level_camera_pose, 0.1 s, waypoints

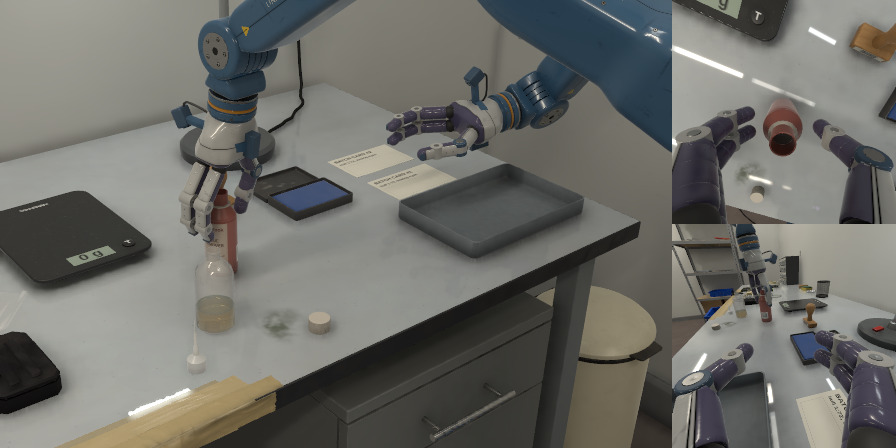R 125 554 1325, -88 14 -46, -46 0 89, 68, tips 0 -43 146, 12 42 147, -12 42 147. L -133 572 1111, -12 99 8, 53 0 85, 64, tips 0 41 145, 12 -40 147, -12 -40 147. Camera 1404, 1 46 89, 100 -2 0
R531639581412514454454500589068t500500500i500500500m500500500 L467643528488599508553500585064t500500500i500500500m500500500

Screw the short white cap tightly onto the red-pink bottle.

L468637527488599508553500585064t500501500i500499500m500499500
